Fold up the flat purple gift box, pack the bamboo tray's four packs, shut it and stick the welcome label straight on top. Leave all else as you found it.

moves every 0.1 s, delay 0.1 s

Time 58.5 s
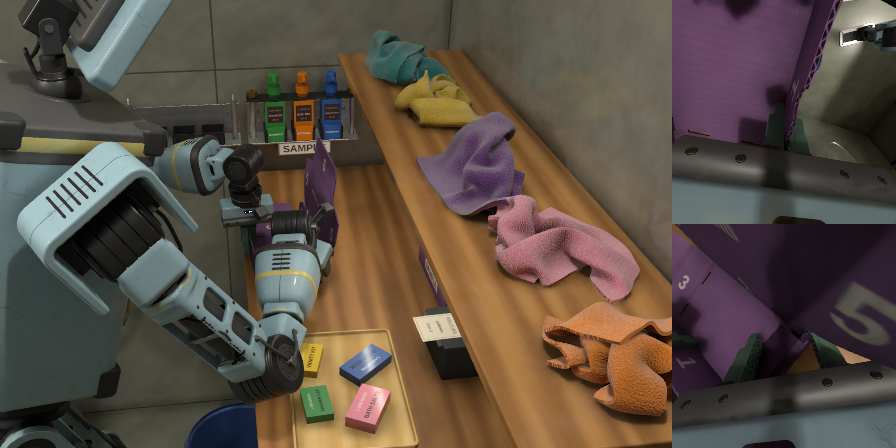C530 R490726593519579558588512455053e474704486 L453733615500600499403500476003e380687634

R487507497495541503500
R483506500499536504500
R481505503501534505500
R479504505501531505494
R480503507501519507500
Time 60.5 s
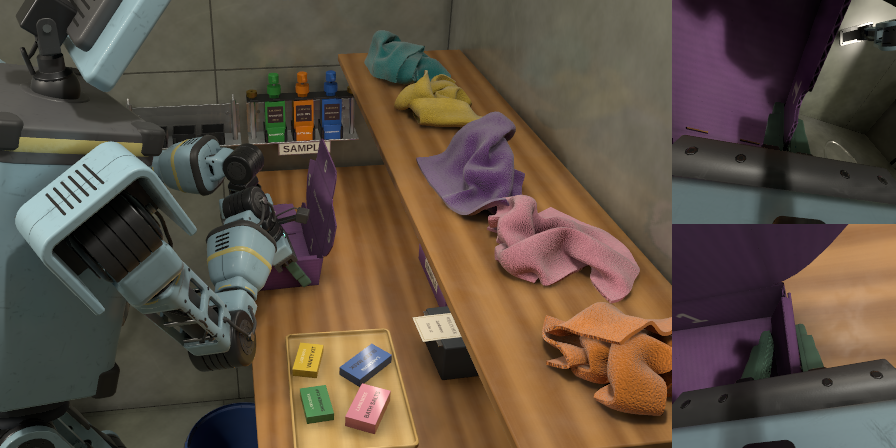C530 R486730588552584513526499404029e454707508 L453733616500600500403500475004e380687634

hold
hold
hold
hold
R502517498501498494490
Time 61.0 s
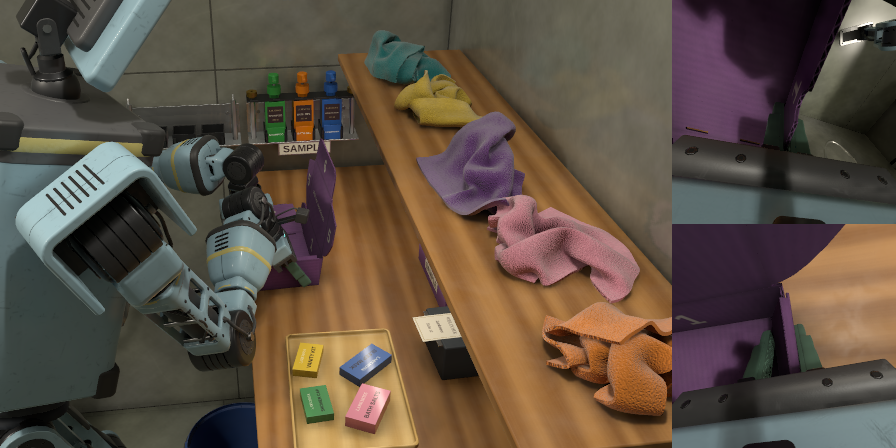C530 R486730588553584512525498403026e454707508 L453733616500600500403500475004e380687634

R502512499502498493500
R503503500502497492500e505503490
R502501500501497495500
R501505500499497503492
R501507500498497506490
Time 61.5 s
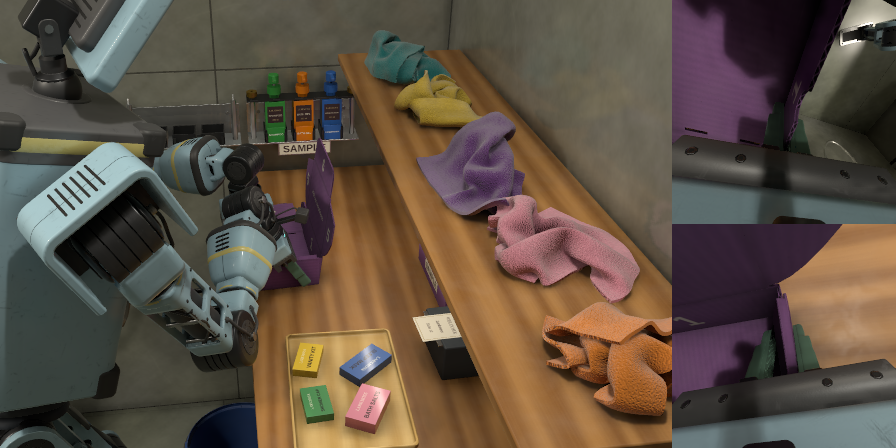C530 R486730587553584512524499403023e455708508 L453733616500600500403500475004e380688634

hold
R499506500499498501490
R499506500499499501490
R500506501499499498491
R500505502501498491492
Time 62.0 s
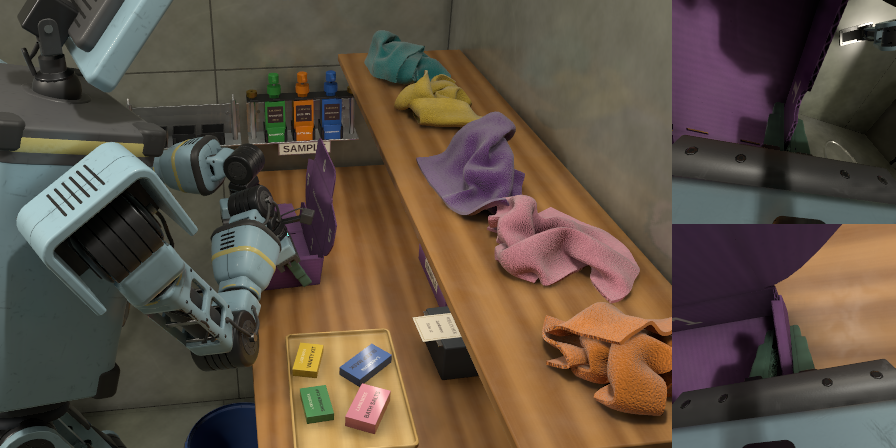C530 R486730587549586512525499403016e455707508 L453733616500600500403500475004e380687634

R500507503502498489492
R499515503501499493493
R499518503501498496494
R498518503500497496495
R498517503500497495495
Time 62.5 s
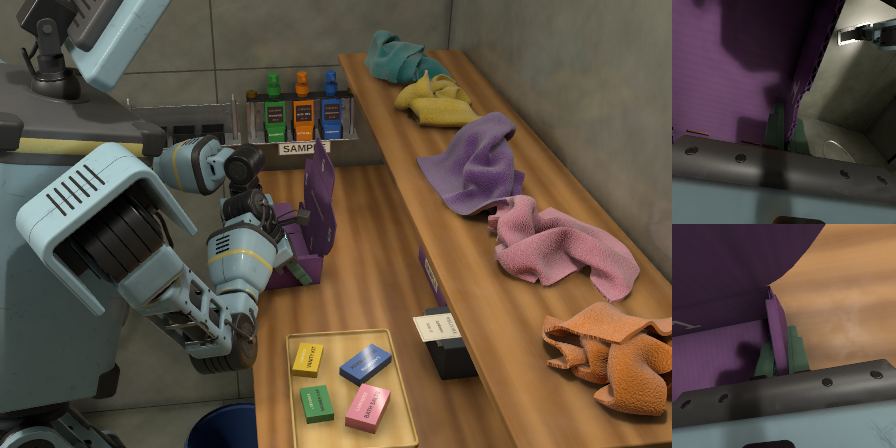C530 R487730587554583513524499403010e455708507 L453733615498600500403498475003e381687634

R498517503500497495495
hold
hold
R498521502500497495506 L504503499500498498519
R499525501 L504498499
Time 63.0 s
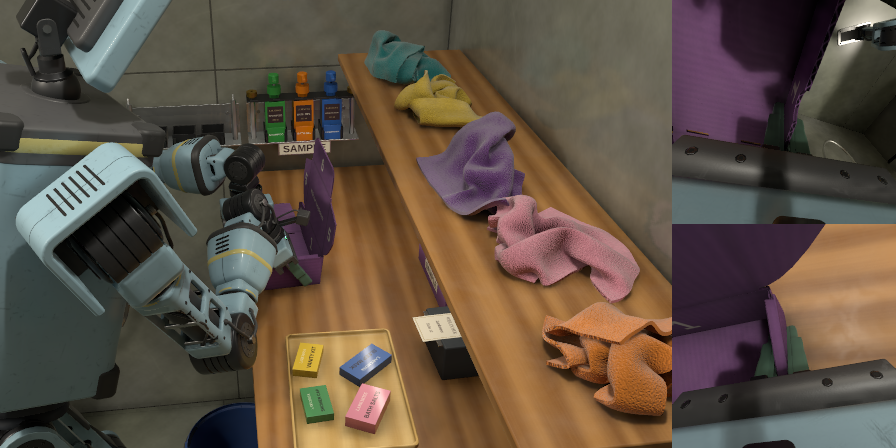C530 R487730587554583513524499403009e455708507 L453733615498600500403498475003e381687634

R499525500
R501501502500500500500 L501502502500500500500
hold
hold
hold
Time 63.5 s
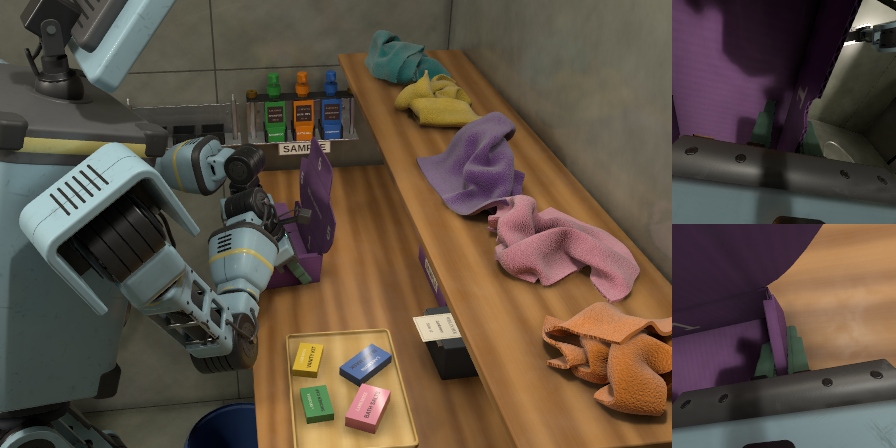C530 R487730588552585514526500403009e455708507 L454733615499600499403499474023e381688634

hold
R500509498501500494500
R499514498501500491500
R499516498
R498515497501500493500
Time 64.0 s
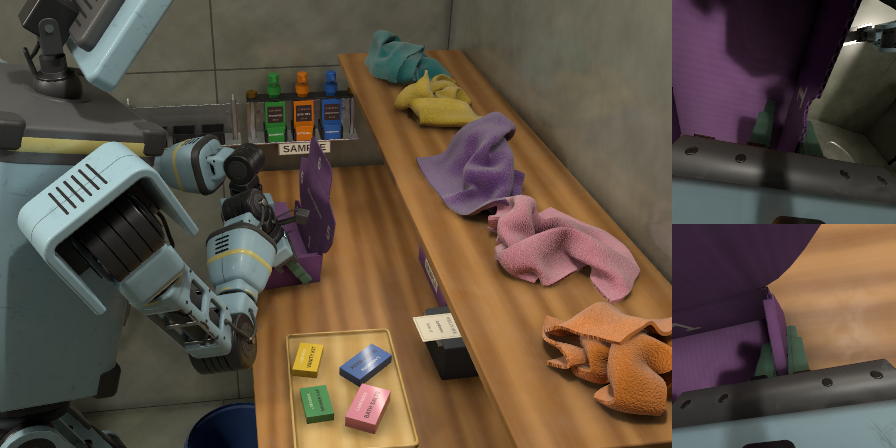C530 R487730588554583515526500403009e454708507 L454732615499600500403499474023e380687634

R498515497
hold
hold
hold
hold
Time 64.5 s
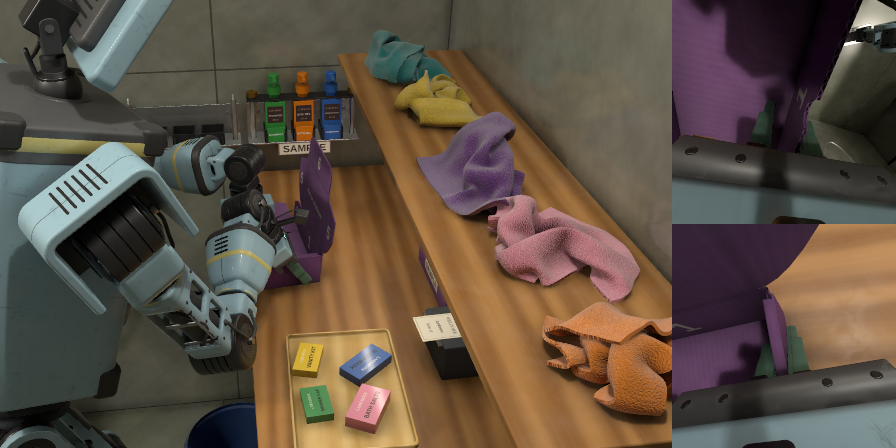C530 R487730588555582515526501403009e454708507 L454733615499600499403499474023e380687634

hold
hold
hold
hold
hold
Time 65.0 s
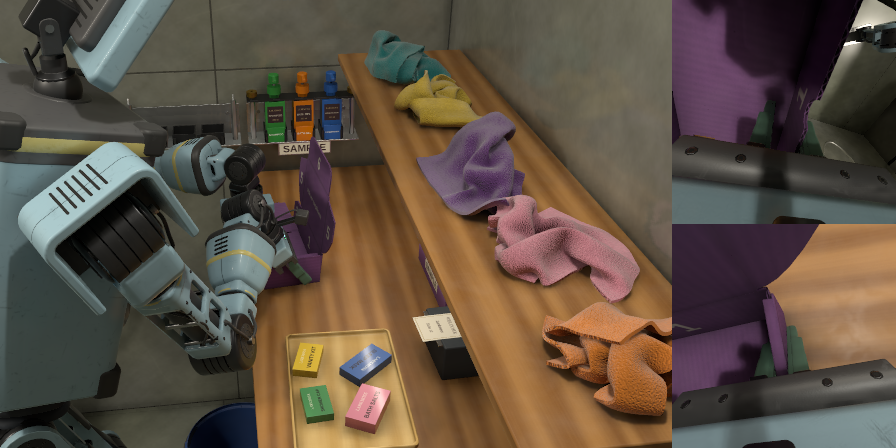C530 R487730588555582515526501403009e454708507 L454733615499600499403499474023e380687634

hold
hold
hold
hold
hold
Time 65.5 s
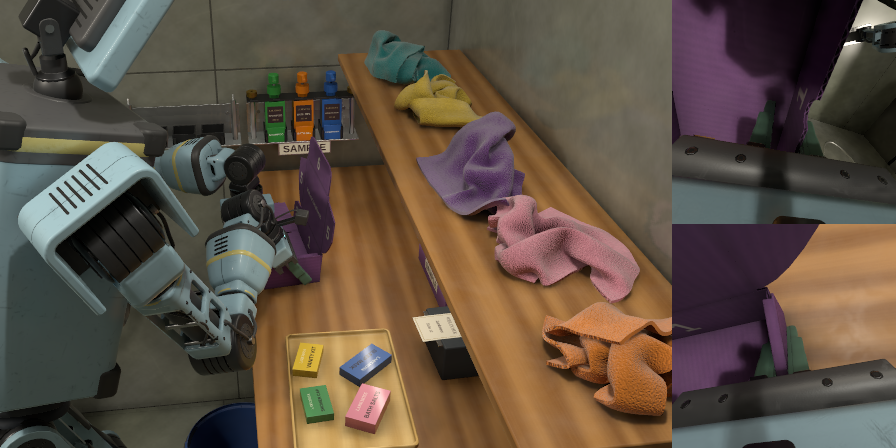C530 R487730588555582515526501403009e454708506 L454733615499600500403499474023e380688634

hold
hold
hold
hold
hold
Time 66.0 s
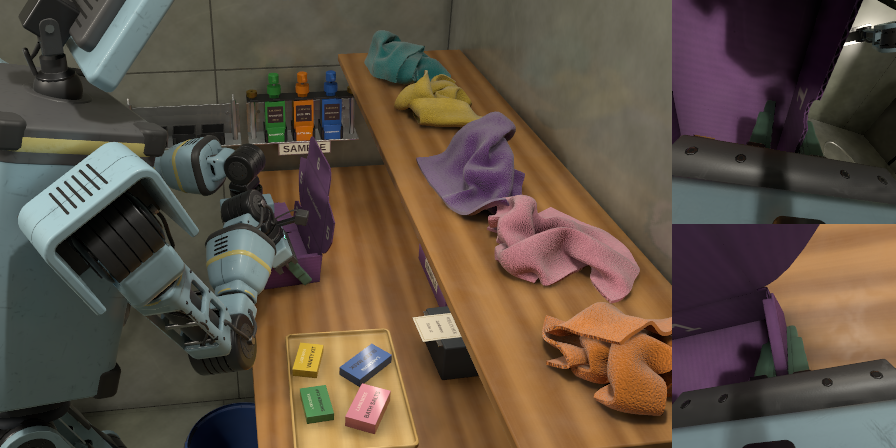C530 R487730588555582515526501403009e454708506 L454733615499600500403499474023e380688634

hold
hold
hold
hold
hold
